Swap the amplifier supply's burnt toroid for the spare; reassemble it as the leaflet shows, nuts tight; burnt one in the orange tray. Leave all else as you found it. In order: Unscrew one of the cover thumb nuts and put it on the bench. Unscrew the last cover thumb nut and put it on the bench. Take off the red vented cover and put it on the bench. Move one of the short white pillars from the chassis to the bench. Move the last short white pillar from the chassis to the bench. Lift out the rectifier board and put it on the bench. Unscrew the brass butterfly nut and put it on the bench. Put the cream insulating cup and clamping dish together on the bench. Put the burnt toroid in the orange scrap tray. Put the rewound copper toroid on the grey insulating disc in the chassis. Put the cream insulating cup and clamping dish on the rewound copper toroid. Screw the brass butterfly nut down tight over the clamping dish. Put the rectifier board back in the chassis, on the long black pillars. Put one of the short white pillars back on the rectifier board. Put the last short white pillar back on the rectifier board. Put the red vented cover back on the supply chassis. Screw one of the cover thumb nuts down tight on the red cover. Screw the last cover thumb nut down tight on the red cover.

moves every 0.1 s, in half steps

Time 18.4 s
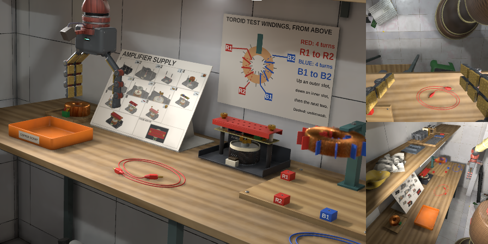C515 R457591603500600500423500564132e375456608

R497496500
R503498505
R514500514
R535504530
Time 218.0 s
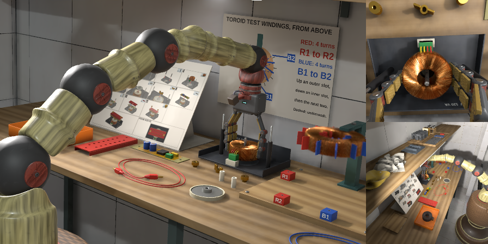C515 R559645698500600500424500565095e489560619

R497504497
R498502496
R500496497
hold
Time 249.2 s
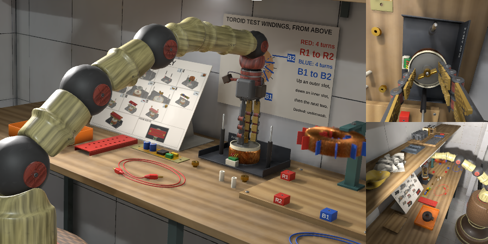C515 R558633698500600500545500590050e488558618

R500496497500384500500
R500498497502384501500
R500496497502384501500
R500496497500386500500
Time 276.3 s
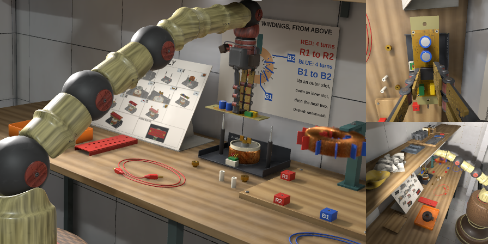C515 R553612703500600500565500576027e487559622

R496496492
hold
hold
R497498495
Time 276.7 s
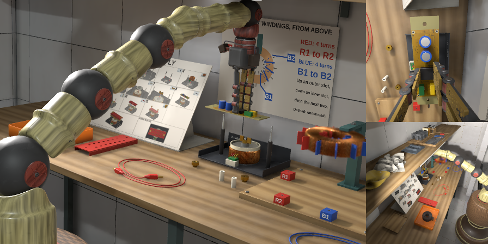C515 R552611703500600500565500576027e486558621

hold
R502498491
R512496482
R524496473500500500500
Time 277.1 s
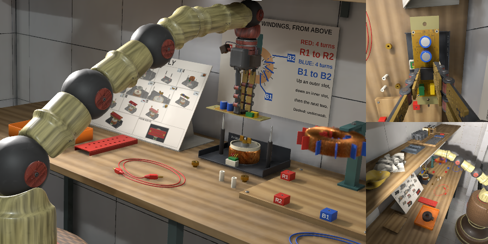C515 R554612701500600500565500576027e487558621

R532496467
R530500465
R523506472
R512510482
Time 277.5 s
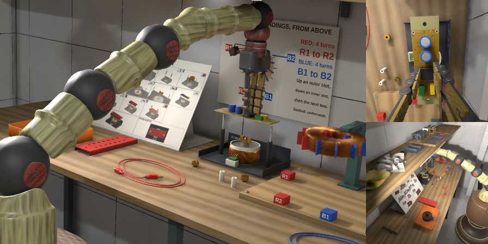C515 R560612696500600500565500576027e490558618

R503514490
R498520496
R497528497
R498538496
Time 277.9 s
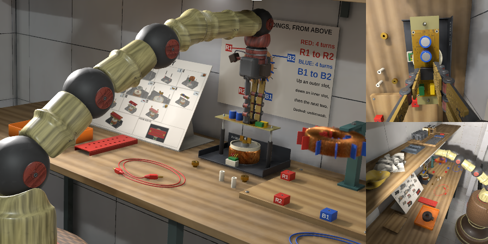C515 R560618696500600500565500576027e490558618

R498548496
R498548496500500500515
R498532496
R498514496
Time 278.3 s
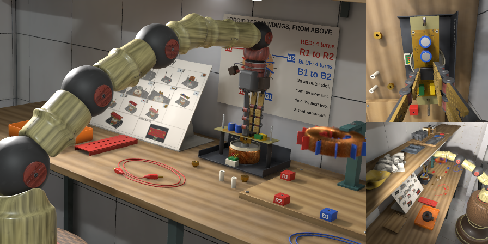C515 R560627696500600500565500576028e489558617

hold
hold
hold
hold
hold
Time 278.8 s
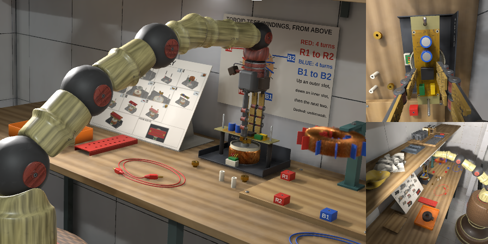C515 R560627696500600500565500576042e489557617

hold
R498484496
R498468496500500500490
R498448496
R495444491
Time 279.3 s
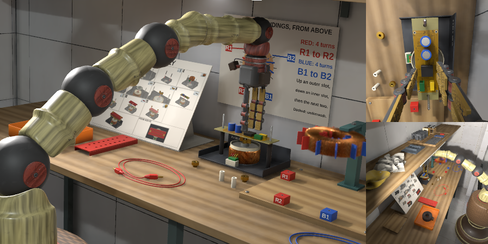C515 R560622696500600500565500576042e489557617

R491462473500502500500
R484488449500504500500
R478506421500506500500
R472508403500506500500
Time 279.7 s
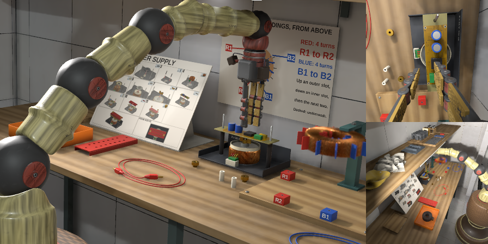C515 R558618687500600500567500574032e485546610

R469512391500508500500
R467516384500508500500
R467516378500508500500
R467516378499508502500
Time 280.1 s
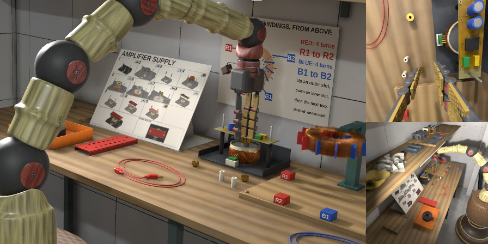C515 R552622664501600501571499570032e475529593

R469518388499508502500
R472524403499508502500
R481546434
R489570468
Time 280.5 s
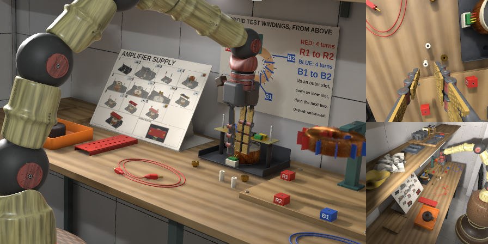C515 R546628644500600501575499567032e469522582

R496574492
R498556499
R498526499
hold
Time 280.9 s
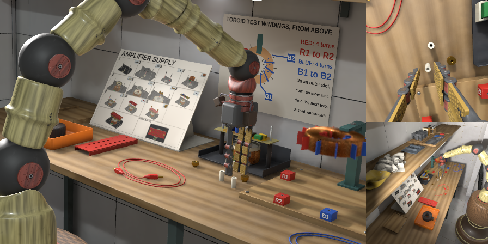C515 R546641643500600500575500567032e472525584

R497498497
hold
hold
hold
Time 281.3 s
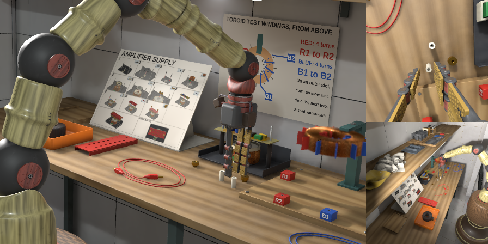C515 R546641643500600500575500567032e472526584

R500496500
R500494503
hold
hold
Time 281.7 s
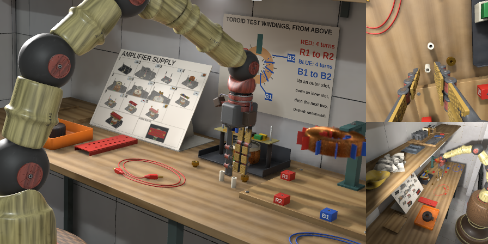C515 R546640644500600500575500567032e472526584

hold
R500506497
R501516498
R500528500
R500530500500500500475
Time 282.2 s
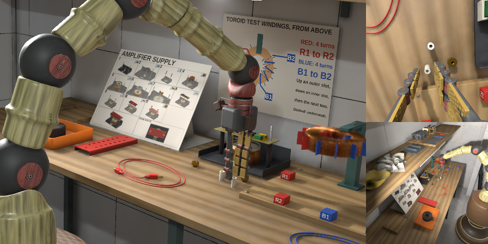C515 R547644644500600500575500567032e473527585

R498524499
R498514499
R498504499
hold
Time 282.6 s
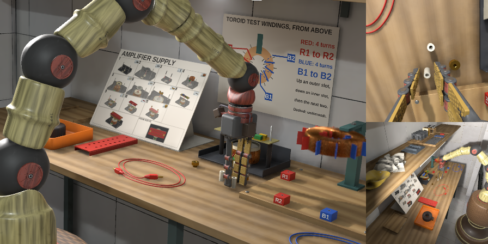C515 R546648644500600500575500567031e474528586

hold
hold
hold
hold
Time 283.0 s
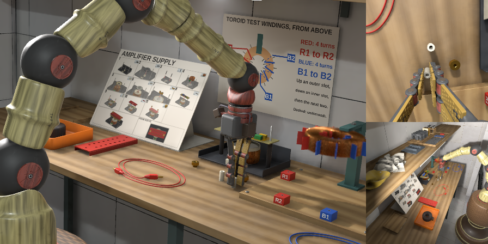C515 R546648644500600500575500567011e474528586

R500482500
R505464504
R527444521501504498492
R549434542500506500500
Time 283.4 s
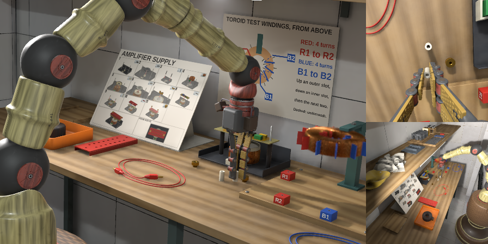C515 R548642646500600500575500566011e474527586

R566428558500506500500
R574428564500508500500
R578424565500508500500
R576424566501508498500
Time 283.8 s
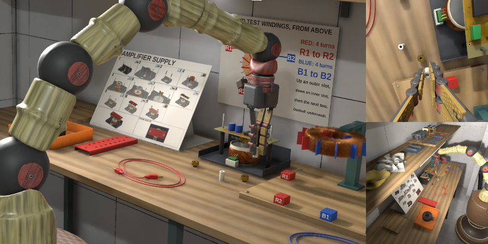C515 R563628658499600500578501562010e483535594

R564428567501508498500
R554432567501508498500
R540440562501506498500
R523450557500506500500
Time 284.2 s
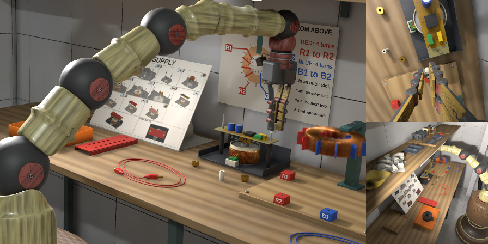C515 R575614672500600500582500558010e494549604

R511462550
R502482535
R499502517501502498500
R495508503
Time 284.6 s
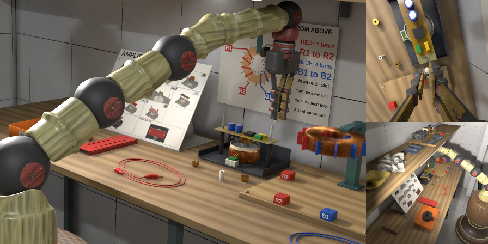C515 R577610680500600500583500556010e500563612

R494502498
R494500498500500500500
hold
hold
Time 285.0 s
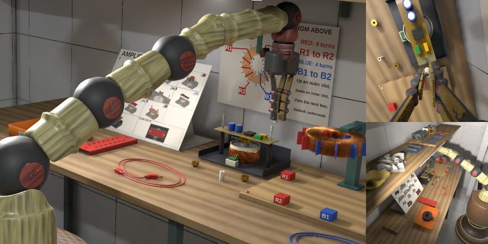C515 R577611681500600500583500556010e500563612

hold
hold
hold
R494500495e508524509
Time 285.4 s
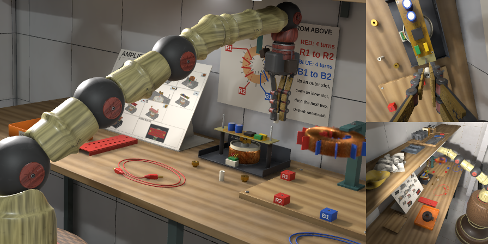C515 R577611681500600500583500556010e500563612

R492500491e503512505
Re502508504
hold
R494498495
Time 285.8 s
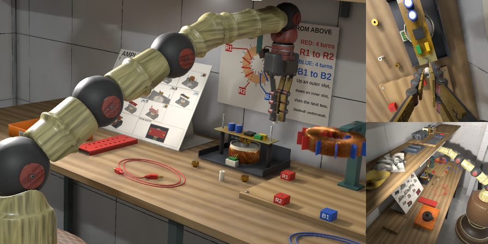C515 R577611680500600500583500556010e499561611

hold
R494498498
R491498505
R484502513
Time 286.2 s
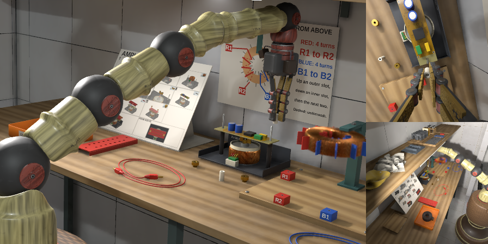C515 R576611680500600500583500556010e499561611

R484508513
R489514507
R493518499
R495524496
